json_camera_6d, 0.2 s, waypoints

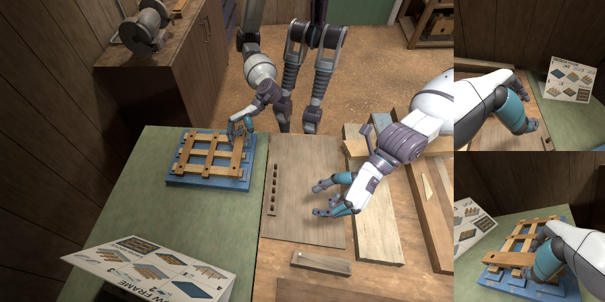R 50 -33 1041, -4 99 10, -97 -6 22, 18, tips 21 31 153, 23 83 155, 9 56 79. L 260 140 697, -62 34 70, 18 -81 56, 28, tips 22 -24 153, 22 -92 155, 9 -55 93. Camera 892, -13 -60 -79
{"right": {"position": [0.050, -0.033, 1.041], "rotation": [-0.227, 0.086, -0.970, -0.973, -0.064, 0.222], "gripper": 0.018, "thumb": [0.021, 0.031, 0.153], "index": [0.023, 0.083, 0.155], "middle": [0.009, 0.056, 0.079]}, "left": {"position": [0.260, 0.140, 0.697], "rotation": [-0.759, -0.477, -0.444, 0.184, -0.811, 0.556], "gripper": 0.028, "thumb": [0.022, -0.024, 0.153], "index": [0.022, -0.092, 0.155], "middle": [0.009, -0.055, 0.093]}}

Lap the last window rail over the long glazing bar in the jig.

{"right": {"position": [0.048, -0.033, 1.042], "rotation": [-0.246, 0.083, -0.966, -0.968, -0.060, 0.242], "gripper": 0.003, "thumb": [0.023, 0.047, 0.150], "index": [0.025, 0.067, 0.151], "middle": [0.009, 0.056, 0.079]}, "left": {"position": [0.260, 0.140, 0.697], "rotation": [-0.759, -0.477, -0.444, 0.184, -0.811, 0.556], "gripper": 0.028, "thumb": [0.022, -0.024, 0.153], "index": [0.022, -0.092, 0.155], "middle": [0.009, -0.055, 0.093]}}
